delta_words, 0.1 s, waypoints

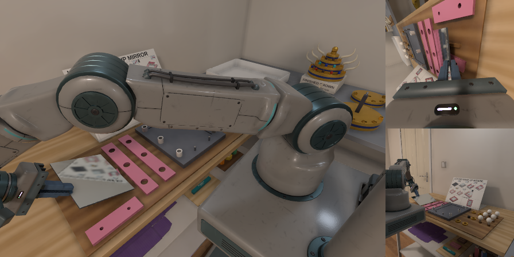R -337 449 339, 50 71 50, -49 71 -51, 7. Base. Camera 534, 0 59 81, 100 0 0

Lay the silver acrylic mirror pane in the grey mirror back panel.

R right 25 up 62 away 26 tipaway 0 close 7
